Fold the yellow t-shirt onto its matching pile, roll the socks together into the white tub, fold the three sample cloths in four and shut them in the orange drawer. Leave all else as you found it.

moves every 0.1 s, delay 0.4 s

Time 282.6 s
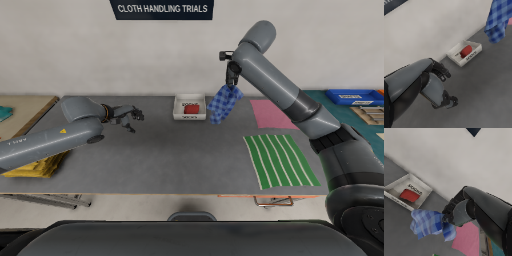C552 R547581376500600500504500600000t515538625i524551625m506551626r487548621e604574293 L444613340519598503481507402055t517489623i527417625m506417625r484418621e379550243 E500552

R480501497500507500500 L510500500503488491500
R479500497500507500500 L510500500504488491500
R478500497500508499500 L510500500505488492500
R478501497500508499500 L511501500505488492500
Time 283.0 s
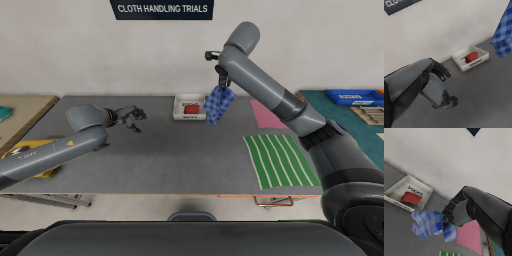C552 R539581374500600499514501599000t515537624i524551625m506551626r487548621e598575297 L449613341530595511499511401055t517489623i527417625m506417625r484418621e379560240 E500552

R479500497500507500500 L511501500505488492500
R479501497500507500500 L511501499506488492500
R479500497501508500500 L512500499507488492500
R479501497500508500500e481496507 L512500500507488493500
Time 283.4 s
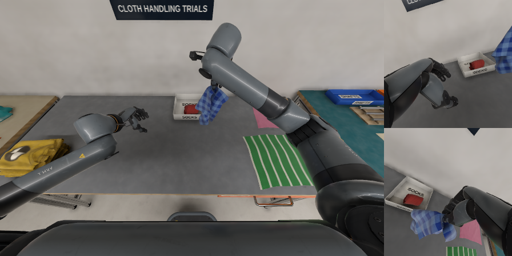C552 R529582373500600500525500597000t515538624i524551625m506551626r487548621e591574301 L454612341539589522519516403055t517489623i527417625m506417625r484418621e382575236 E500552

R479500497500507500500e481495507 L512501500506489494500
R479501497500507500500e480496506 L512501499507489494500
R479501497500508500500 L511501499507489494500
R479500496500507500500 L511501500507489495500
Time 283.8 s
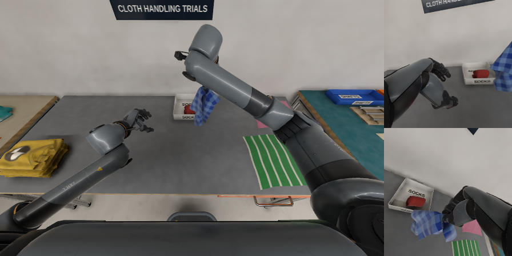C552 R520582372500600500536500593000t515538624i524551625m506551626r487548621e582574304 L459612342543582538538521410055t517489623i527417625m506417625r484418621e390591232 E500552

R480500497500507500500e485486507 L512501500508490495500
R481500497500507500500e491478508 L511501500508491495500
R483500498500506500500e491479507 L511501500507491496500
R483500497500506500500e489482505 L511501499507491497500
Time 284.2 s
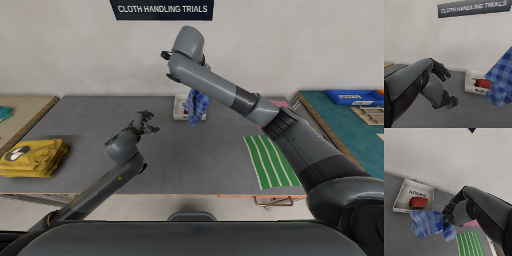C552 R511583371500600500547500589000t515538624i524551625m506551626r487548621e573572307 L464612342542574553555526420055t517489623i527417625m506417625r484418621e402604229 E500552

R483500498500506500500e488483504 L510501499507491497500
R483500498501506500500e486483504 L509500500507492497500
R484500498500505500500e486485503 L509500500506493498500
R486500498500505501500e488488502 L508500500506493498500
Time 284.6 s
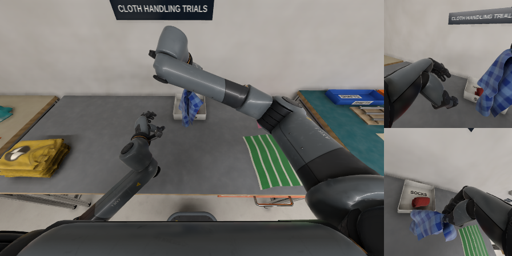C552 R503583370500600500555500584000t515538624i524551625m506551626r487548621e567565310 L469612343538564566567530432055t517489623i527417625m506417625r484418621e413613226 E500552

R488500498500504501500e488490502 L508501500505494498500
R489500498500504500500e487492501 L507501501505495499500
R491499498500504500500e490493500 L506500500504495499500
R494500499e494496500 L503500500502497500500
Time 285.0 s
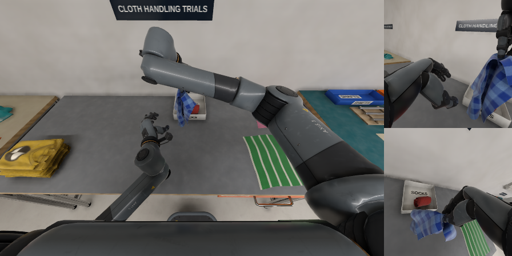C552 R496583369500600500562500579000t515538624i524551625m506552626r487548621e562558312 L473612343532556576575534444055t517489623i527417625m506417625r484418621e422617225 E500552

L502500500
R500500500
hold
hold
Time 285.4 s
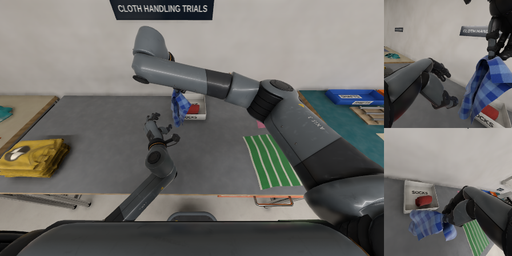C552 R491583368500600500566500575000t515538624i524551625m506552626r487548621e557554312 L475612343526551582580536452055t517489623i527417625m506417625r484418621e428620226 E500552

hold
hold
hold
hold
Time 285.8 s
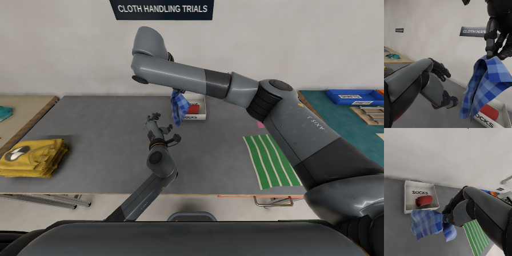C552 R491583368500600500566500575000t515538624i524551625m506552626r487548621e556554312 L476612343526551582580536452055t517489623i527417625m506417625r484418621e428620226 E500552

hold
hold
hold
hold
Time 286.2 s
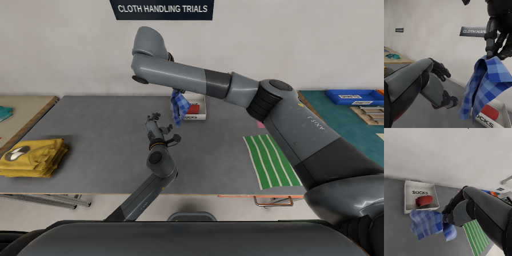C552 R491583368500600500566500575000t515538624i524551625m506552626r487548621e556554312 L476612343526551582580536452055t517489623i527417625m506417625r484418621e428620226 E500552

hold
hold
hold
hold
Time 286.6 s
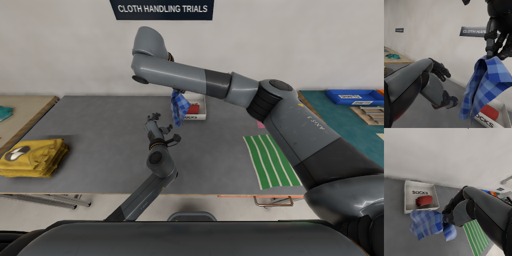C552 R491583368500600500566500575000t515538624i524551625m506552626r487548621e556554312 L476612343526551582580536452055t517489623i527417625m506417625r484418621e428620226 E500552

L503502503t500498500m500501500r500501500
L506505507501500500500t500494500i499506500m500507500r501507500
L509506511i499511500m500510500r500505500
L510507513t500495500i499506500m500505500r500505500
L510507514t500496500i500505500m500504500r500505500
L509506516500500499500t500497500
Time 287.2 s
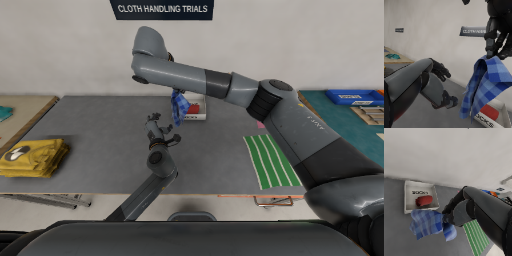C552 R491583368500600500566500575000t515538624i524551625m506552626r487548621e556554312 L476612344526551582580536452054t517489623i527417625m506417625r484418621e429620227 E500552

L507506517t500497500
L506505517i500503500m500502500
L505504517t500492499i500506499m500503499
L504503516t500499500i500501500m500501500
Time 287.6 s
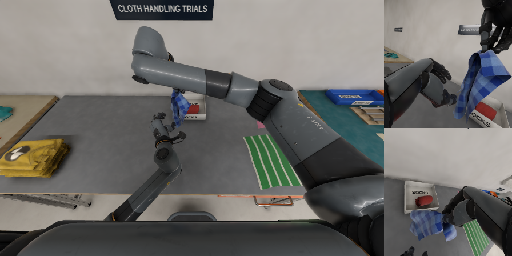C552 R491583368500600500566500575000t515538624i524551625m506552626r487548621e556554312 L480615349526550583580537453040t517482623i526426625m506426625r485425621e432621232 E500552

L503502514i500498500m500499500
L501501512
L500501507
hold
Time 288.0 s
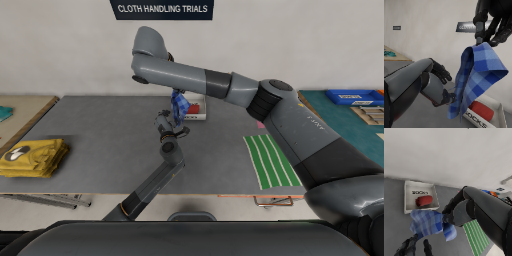C552 R491583368500600500566500575000t515538624i524551625m506552626r487548621e556554312 L483618356526550583580536453032t517478623i526430625m506429625r485427621e436622238 E500552

hold
hold
hold
hold
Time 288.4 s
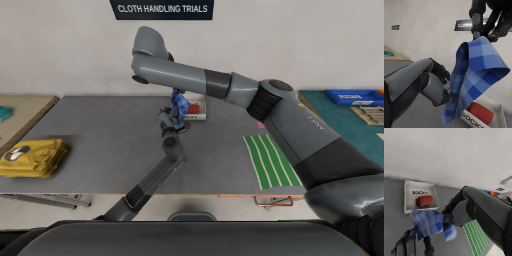C552 R491583368500600500566500575000t515538624i524551625m506552626r487548621e556554312 L483618362526550583580536453034t517478623i526428625m506428625r485427621e437622242 E500552

Lt500497500i500504500m500504500r500504500
Lt500495500i499506500m500505500r501506500
Lm500505500r501506500
Lt500496500i499506500m500505500r501506500
Lt500496500i499506500m500505500r501506500
Li499506500m500505500r501506499
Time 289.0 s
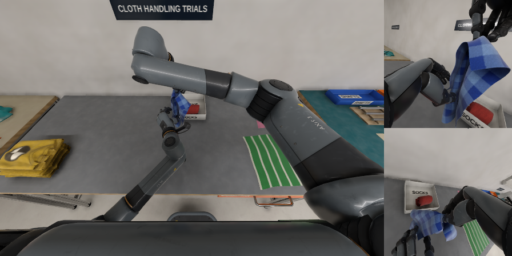C552 R491583368500600500566500575000t515538624i524551625m506552626r487548621e556554312 L483618362526550583580536453031t517477623i526430625m506430625r485430621e437622242 E500552

Lt500496500i499506500m500505500r501506499
Lt500496500i499506500m500505500r501506500
Lt500496500i499507500m500505500
Lt500496500i499507499m500505500r500505500
